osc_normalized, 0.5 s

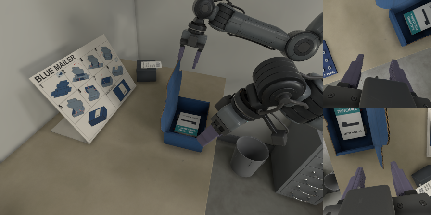R 615 -155 220, 15 19 -97, 99 -5 14, 55. L 498 211 212, 39 -8 -92, -58 -80 -17, 55. Base. Camera 551 550 582, 17 -73 -66, -97 -25 2

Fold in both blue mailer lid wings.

[0.000, 0.000, 0.000, 0.000, 0.000, 0.000, -0.17, 0.196, -0.162, 0.009, 0.127, -0.011, -0.579, -0.18, 0.000, 0.000, 0.000]
